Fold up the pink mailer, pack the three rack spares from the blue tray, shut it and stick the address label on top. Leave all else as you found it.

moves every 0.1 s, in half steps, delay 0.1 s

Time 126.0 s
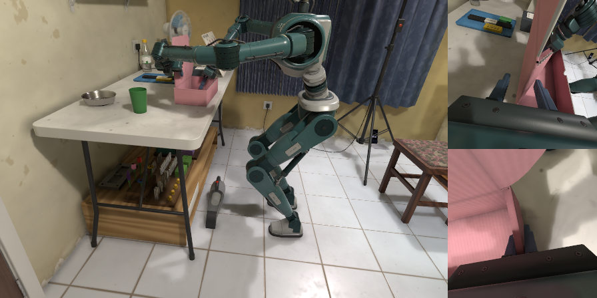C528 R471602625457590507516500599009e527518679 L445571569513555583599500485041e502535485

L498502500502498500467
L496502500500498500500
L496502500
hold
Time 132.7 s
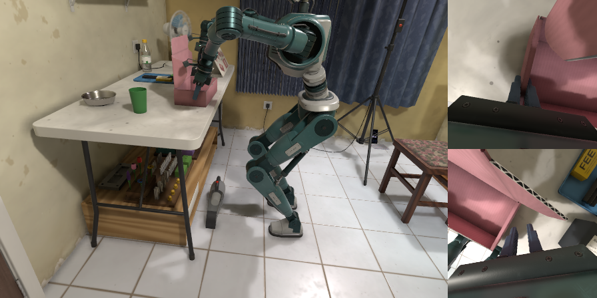C528 R468575637484598489433497574020e537510687 L469595553470595505515500599009e503510485

R491488529503434496500e498502498
R489488529506434497500
R486488530506438497500
R477490529503444496500
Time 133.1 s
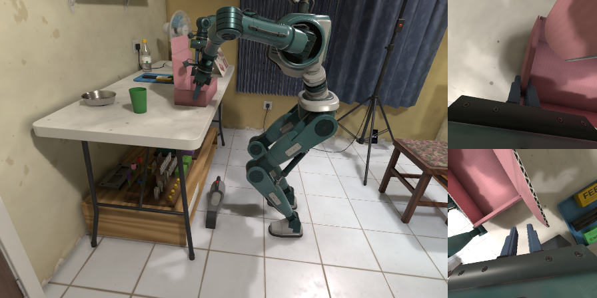C528 R466572643493599486406499535020e535511687 L469595553470595505515500599009e503510485

R451492526504460498500
R430496523502476498500
R428500517502490500500
R441504511
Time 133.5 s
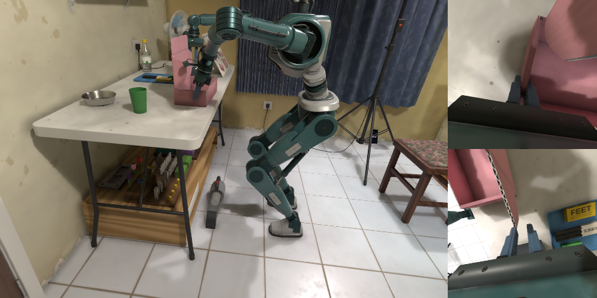C528 R454571648499599486401501515020e527514677 L468595553469595505515500599009e503510485

R466502506
R488502501
R496500500
R498502500500500500500
hold
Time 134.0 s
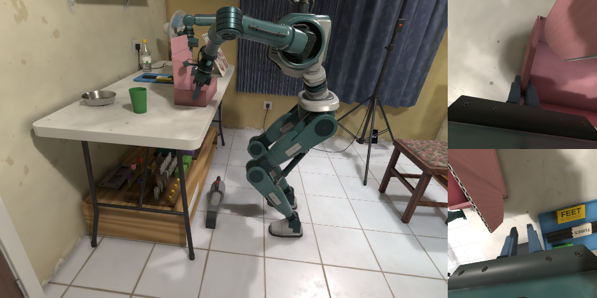C528 R449571649498599486401500515020e524515674 L468595553469595505515500599009e503510485

hold
R496500480498500500500e497492492
R497500460496500500500
R504500447492500501500
R514502448488500501524
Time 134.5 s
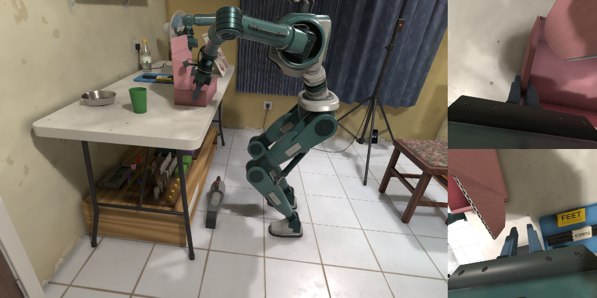C528 R449571644498599484401500515020e523514672 L468595553469595505515500599009e503510485

R527502456480500502500
R536500463470500504533
R534502464458500505500
R524502453446498507500e534538546
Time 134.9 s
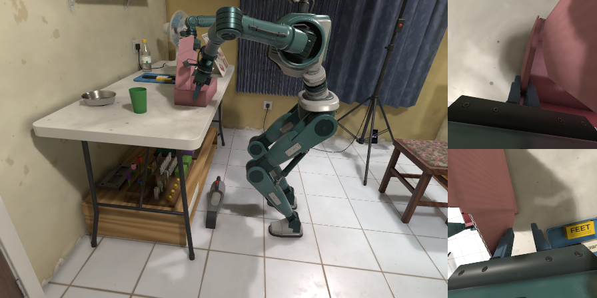C528 R455571635495594467401500515045e529518681 L468595553469595505516500599009e503510485

R509502444441498509500
R497500442439500510500
R485500443444500507500
R480500448454500506500
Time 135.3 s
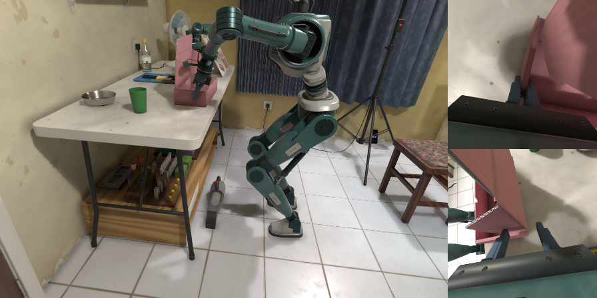C528 R457571623490572431401500514056e533529686 L468595553469595505514499599009e503510485

R479502460466502504500
R483502476478502503460
R488502487488502501460
R495502495496500502460
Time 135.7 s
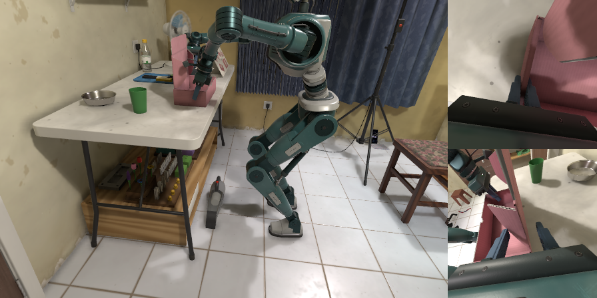C528 R453571616488555417401500514047e531536683 L468595553469595505514500599009e503510485

R498502500500500500466
hold
R498502500
hold
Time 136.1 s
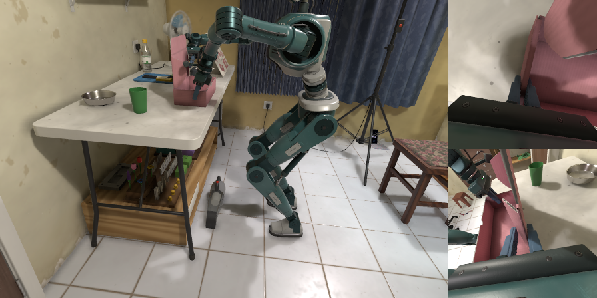C528 R453571616488554417401500514016e531536683 L468595553469595505514500599009e503510485

hold
R498502500500502500497
hold
hold
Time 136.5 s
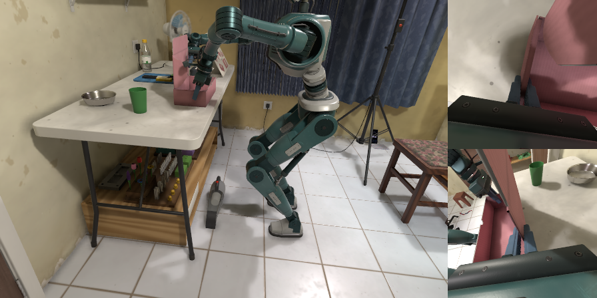C528 R453571616489554417401500514008e531536683 L468595553469595505514500599009e503510485

hold
R496502498500502500532 L500506500500500500517
R498502500 L500498500
R503500512506504501500e505484511 L502482500
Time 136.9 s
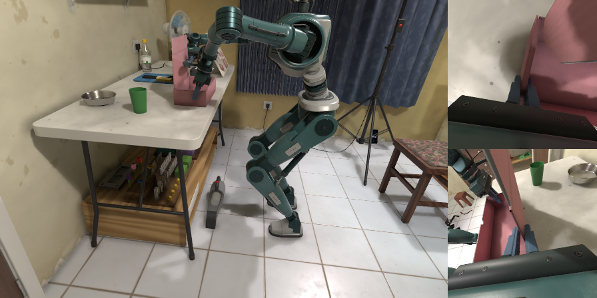C528 R453571616489554417401501513020e531536683 L468596553469595504514500599019e503510485

R512500531514502500500 L502458500
R519498554528502497500 L500438496500502498500
R523500574539504493500 L499426488498508496500e520462483
R529492575541512491500 L500422470493520491500
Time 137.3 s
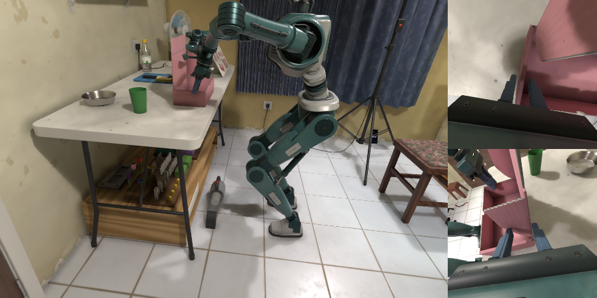C528 R456571626489569429401500516040e535529688 L468584552471595505517500599026e506504482

R536486564535522488510 L506424453490528485514
R539478540523538487500 L523434445492524485500
R543472521513550490500e557458539 L546444450494514487524
R548466510507558491500e565458538 L570454461497498492500
